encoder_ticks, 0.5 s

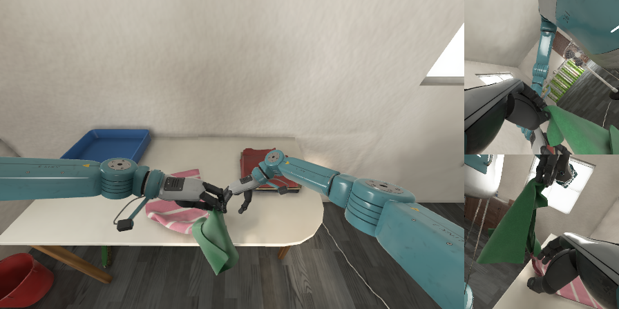R joints 63 14 -84 48 -49 68 102, 434 -3 165, -35 26 -90, -7 95 30, 41, tips 15 19 124, 21 75 125, 4 75 125. L joints 94 53 -117 119 -3 19 66, 349 45 322, 9 -56 -82, 8 83 -56, 1, tips 17 -41 123, 21 -57 126, 3 -57 125. Torso joints 448. Base. Head 0 42. Camera 113 0 711, 74 0 -67, 0 -100 0
2770,2204,1090,2596,1494,2821,3211,41,15,19,124,21,75,125,4,75,125,3117,2653,712,3408,2017,2264,2797,1,17,-41,123,21,-57,126,3,-57,125,448,0,0,2048,2048,2527

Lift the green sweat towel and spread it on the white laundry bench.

2778,2120,1067,2513,1471,2849,3181,41,15,18,124,21,75,125,4,74,125,3117,2654,712,3408,2017,2265,2797,0,20,-75,104,19,-30,112,4,-45,118,448,0,0,2048,2048,2527
